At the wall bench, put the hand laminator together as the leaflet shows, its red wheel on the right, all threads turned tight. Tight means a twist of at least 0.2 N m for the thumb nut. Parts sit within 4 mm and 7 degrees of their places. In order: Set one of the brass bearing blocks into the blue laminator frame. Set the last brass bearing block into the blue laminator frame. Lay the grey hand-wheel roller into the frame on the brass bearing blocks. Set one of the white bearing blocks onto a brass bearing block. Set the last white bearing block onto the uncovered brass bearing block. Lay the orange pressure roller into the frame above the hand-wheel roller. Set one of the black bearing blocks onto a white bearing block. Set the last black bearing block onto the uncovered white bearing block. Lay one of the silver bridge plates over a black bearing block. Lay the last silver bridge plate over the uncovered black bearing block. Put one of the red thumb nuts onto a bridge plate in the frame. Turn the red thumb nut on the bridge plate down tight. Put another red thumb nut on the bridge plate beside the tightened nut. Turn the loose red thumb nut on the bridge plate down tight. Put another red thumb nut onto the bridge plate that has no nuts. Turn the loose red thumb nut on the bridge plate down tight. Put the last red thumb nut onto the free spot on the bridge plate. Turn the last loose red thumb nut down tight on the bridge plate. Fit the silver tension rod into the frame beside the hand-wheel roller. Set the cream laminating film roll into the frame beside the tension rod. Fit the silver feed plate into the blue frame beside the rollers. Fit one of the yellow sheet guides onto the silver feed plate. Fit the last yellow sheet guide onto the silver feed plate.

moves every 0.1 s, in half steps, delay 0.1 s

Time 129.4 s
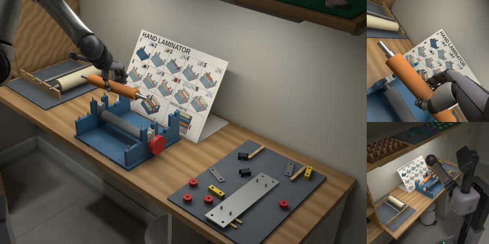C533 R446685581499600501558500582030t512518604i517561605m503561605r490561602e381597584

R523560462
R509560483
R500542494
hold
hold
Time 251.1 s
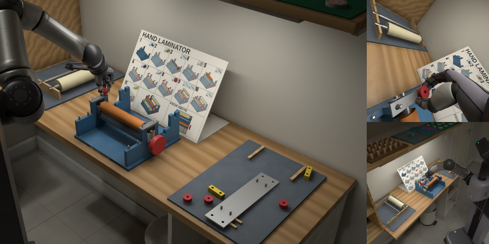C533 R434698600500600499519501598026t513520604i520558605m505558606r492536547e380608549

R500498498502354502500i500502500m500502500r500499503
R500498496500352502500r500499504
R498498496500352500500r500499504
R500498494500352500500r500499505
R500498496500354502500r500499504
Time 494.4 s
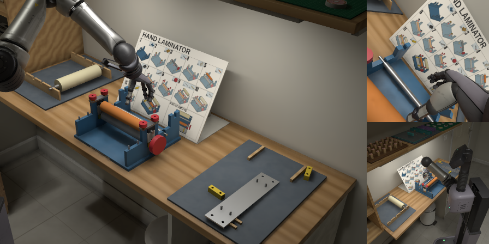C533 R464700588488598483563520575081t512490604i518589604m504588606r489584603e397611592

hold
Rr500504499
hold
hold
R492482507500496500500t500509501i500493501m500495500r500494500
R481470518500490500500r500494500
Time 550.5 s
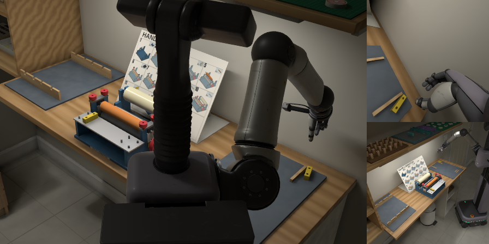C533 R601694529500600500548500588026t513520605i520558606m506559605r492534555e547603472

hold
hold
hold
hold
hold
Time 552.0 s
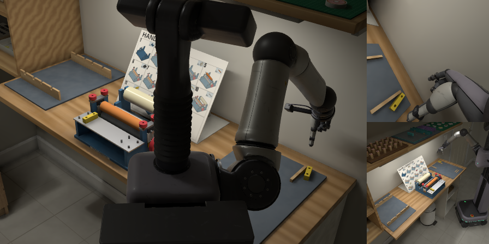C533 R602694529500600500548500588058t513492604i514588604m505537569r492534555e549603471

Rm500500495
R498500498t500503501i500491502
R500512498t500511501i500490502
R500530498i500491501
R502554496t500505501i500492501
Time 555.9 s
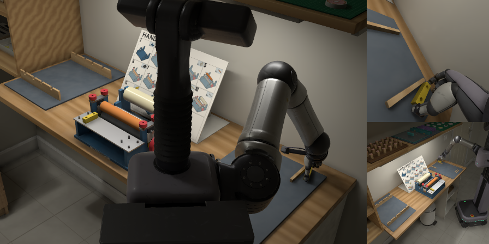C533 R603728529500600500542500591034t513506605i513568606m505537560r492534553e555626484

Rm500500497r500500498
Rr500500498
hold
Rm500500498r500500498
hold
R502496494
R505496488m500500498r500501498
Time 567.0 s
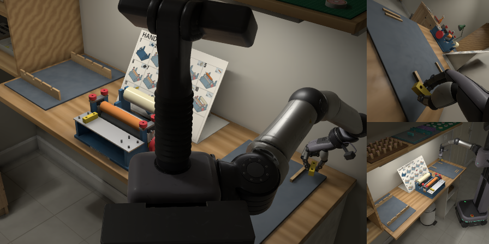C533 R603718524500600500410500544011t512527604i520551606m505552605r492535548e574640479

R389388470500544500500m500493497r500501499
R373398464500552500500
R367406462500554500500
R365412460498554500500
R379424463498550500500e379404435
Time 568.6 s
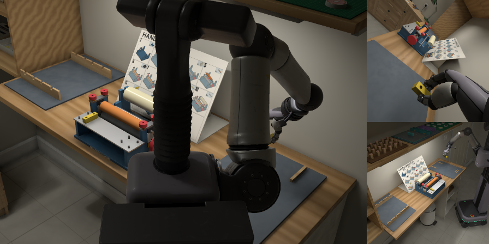C533 R564687515500600500445500583011t512527604i520551606m505551605r492536547e534596464

B516536517
B521546521
B524553524
B526559527
B527562529
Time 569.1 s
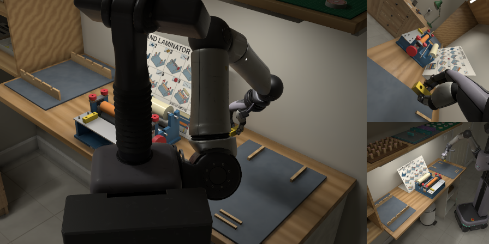C533 R537687527500600500440500580011t512527604i520551606m505551605r492536547e510596474

B528564530
B528563529
B527560528
B524555526
B521549523
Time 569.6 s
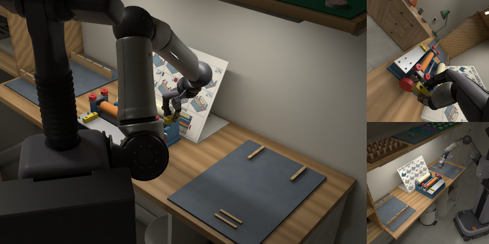C533 R490687542500600499432501573011t512527604i520551606m505551605r492536547e469596486

B518540519
B514530514
B509520509
B504509504
hold
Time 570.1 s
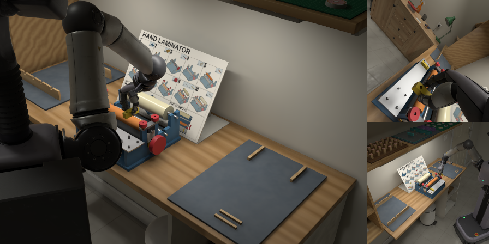C533 R461687548501600499427501569011t512527604i520551606m505551605r492536547e445596491

hold
hold
hold
hold
R494518496
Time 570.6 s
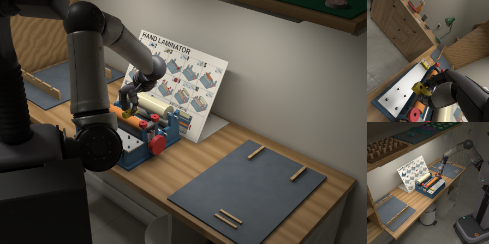C533 R462687548500600500427500569011t512527604i520551606m505551605r492536547e444596492

R492540495500498500500
R487570493
R481586493500496500500
R481588491
R483574491
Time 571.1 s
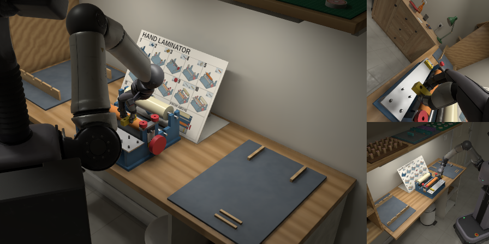C533 R460696548500600499426501568011t512527604i520551606m505551605r492536547e446599496

R489548493502498500500
hold
hold
hold
hold
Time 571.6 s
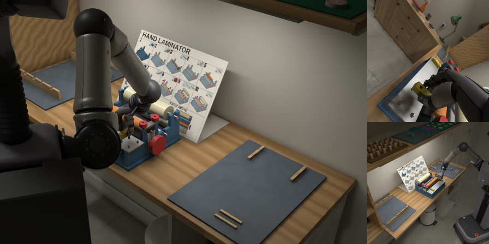C533 R458706547500600500426500567011t512527604i520551606m505551605r492536547e448603500

hold
hold
R494498498500506500500
R492500499500508500500
R492500499500508500500
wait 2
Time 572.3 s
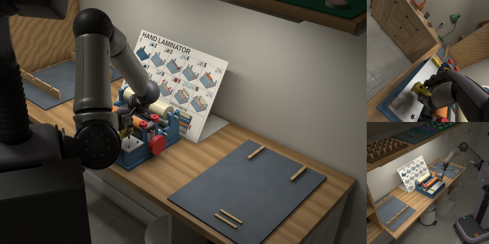C533 R457706547500600500428500569011t512527604i520551606m505551605r492536547e447603500

hold
R498498498
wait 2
R498502498
R498506498500502500500
R498508498
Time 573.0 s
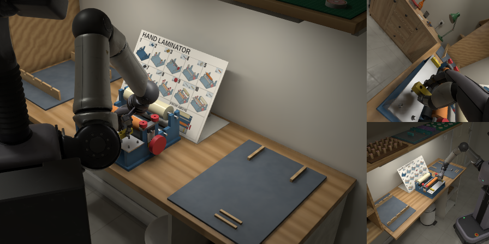C533 R457706547500600500428500570011t512527604i520551606m505551605r492536547e447603500

R498506500
R498506498
R498506498
R498506498
R500506498
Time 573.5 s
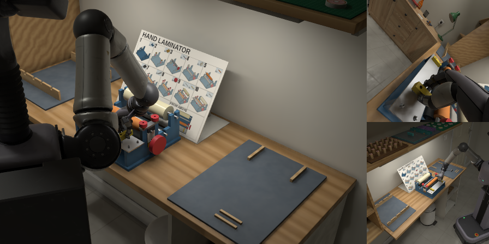C533 R457708547500600500429500570011t512527604i520551606m505551605r492536547e448603501

hold
hold
R498500498
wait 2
R498506498
R498512498
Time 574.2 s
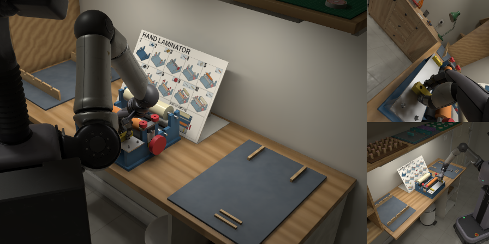C533 R457709547500600500429500570011t512527604i520551606m505551605r492536547e448604502

R498512498
hold
hold
hold
Rt502511497i499493498m500494498
Rt501504499i500497499m500498499
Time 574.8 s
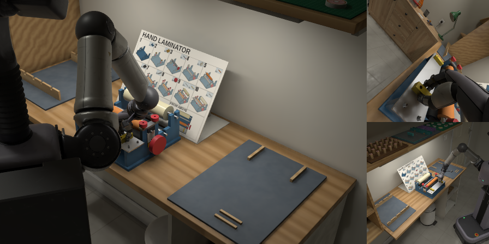C533 R457711547500600500429500570011t512527604i520551606m505551605r492536547e448605503

Rt500499500i500501500m500501500
Rt500498500i500502500m500502500
Rt500497500i500504500m500504500
Rt500496500i500504500m500504500
Rt500495500i500506500m500505500r500499504
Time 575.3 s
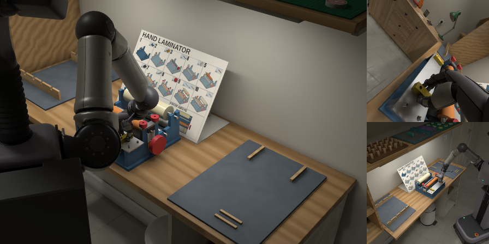C533 R457711547500600500429500570018t512524605i520553606m505554605r492536547e448605503

hold
Rr500500505
Rr500499505
hold
Rr500499503
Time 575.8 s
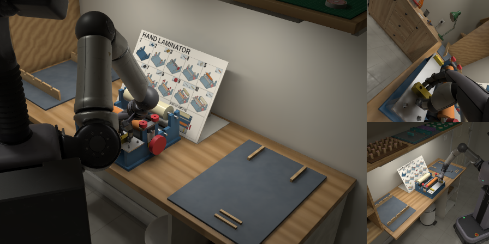C533 R457711547500600500429500570026t512520605i520559606m505559605r492534553e448605503

Rt501500500
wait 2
R500482498t500496500i500504500m500504500
R498460498
R494428494
R487402487
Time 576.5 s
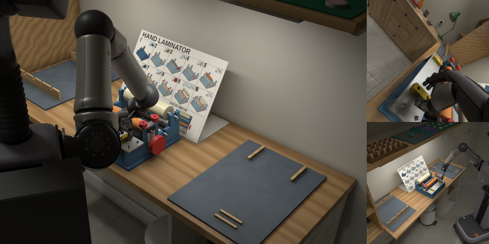C533 R457708547500600500429500570033t512517605i520562606m505562605r492534555e448604502

R476386474
R465382461
R458386451
R456394447
R460412455
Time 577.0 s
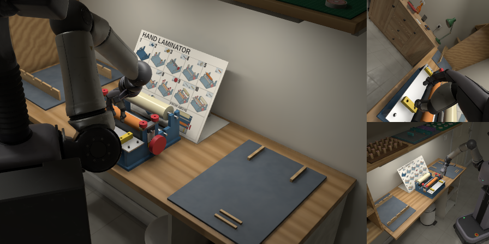C533 R452687541500600500429500570034t512516605i520563606m505562605r492534555e439593486

R469432464
R480458477
hold
hold
hold
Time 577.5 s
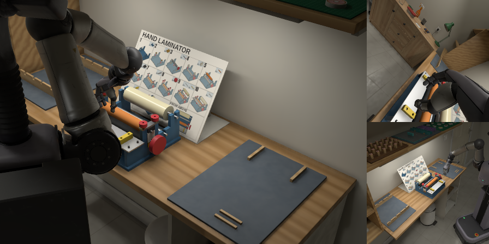C533 R447676536500600500429500570034t512516605i520563606m505562605r492534555e431589473

hold
hold
hold
hold
hold
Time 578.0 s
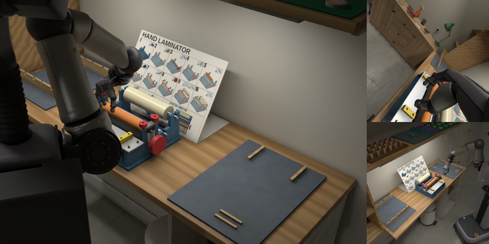C533 R447676536500600500429500570034t512516605i520563606m505562605r492534555e431589472

hold
hold
hold
hold
hold
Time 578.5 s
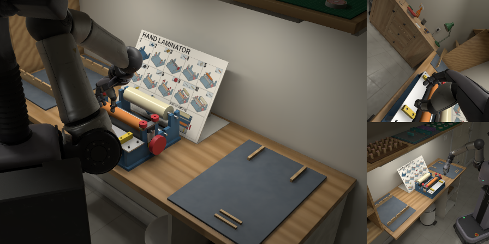C533 R447676536500600500429500570034t512516605i520563606m505562605r492534555e431589472

done
